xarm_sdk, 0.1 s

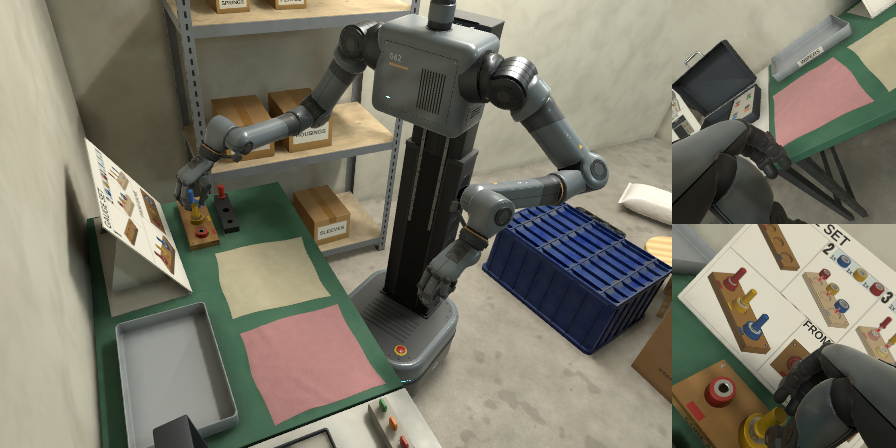R 564 -414 85, 8 1 -100, 97 -21 8, 22, tips 17 29 124, 26 69 125, 6 65 124, -13 41 59. L 449 310 130, 1 0 -100, -98 21 -1, 56, tips 17 -11 124, 27 -82 125, 6 -83 125, -13 -40 67. Base. Camera 1216 589 915, -63 -47 -62, -63 77 5
right.set_servo_cartesian([563.5, -414.4, 84.9, 175.4, -1.4, 77.9])
right.set_gripper_position(194)
right.move_thumb(16.7, 28.6, 123.8)
right.move_index(25.5, 68.8, 124.7)
right.move_middle(5.6, 65.3, 124.3)
right.move_ring(-13.4, 41.4, 59.0)
left.set_servo_cartesian([449.1, 309.5, 130.1, -179.6, 0.3, -102.0])
left.set_gripper_position(492)
left.move_thumb(17.3, -10.7, 123.7)
left.move_index(26.8, -82.4, 124.8)
left.move_middle(5.6, -83.1, 124.6)
left.move_ring(-13.1, -40.3, 67.0)
base.move(0.0, 0.0, 0.0)

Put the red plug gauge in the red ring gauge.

right.set_servo_cartesian([549.3, -418.1, 110.4, 175.5, -1.4, 78.0])
right.set_gripper_position(243)
right.move_thumb(16.8, 24.9, 123.7)
right.move_index(25.8, 69.7, 124.7)
right.move_middle(5.6, 68.4, 124.3)
right.move_ring(-13.4, 39.9, 64.5)
left.set_servo_cartesian([448.8, 309.7, 130.1, -179.6, 0.3, -102.0])
left.set_gripper_position(493)
left.move_thumb(17.2, -10.4, 124.1)
left.move_index(26.7, -82.7, 124.8)
left.move_middle(5.6, -83.3, 124.7)
left.move_ring(-12.9, -40.3, 66.7)
base.move(0.1, 0.0, 0.0)
